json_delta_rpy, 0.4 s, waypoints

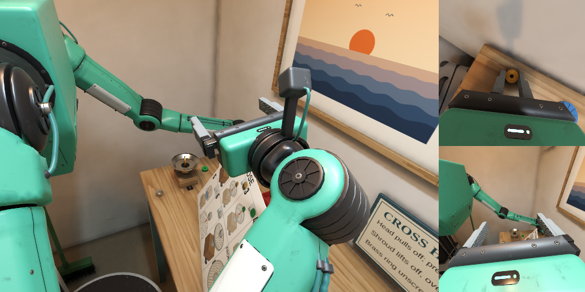R 387 -272 1395, 9 99 -7, 98 -8 17, 110. L 800 220 881, 51 16 -85, 31 -95 0, 27. Base. Camera 204 -585 1571, 39 74 -55, 90 -43 5

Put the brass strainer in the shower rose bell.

{"right": {"position": {"x": 0.2, "y": -0.1, "z": 0.0}, "rotation": {"roll": -0.1, "pitch": -0.1, "yaw": 0.0}}, "left": {"position": {"x": -13.0, "y": -2.2, "z": 22.0}, "rotation": {"roll": 0.0, "pitch": 0.1, "yaw": 0.0}, "grip": 0.16}, "base": {"forward": 0.1, "left": -0.1, "turn_left": 0.0}}
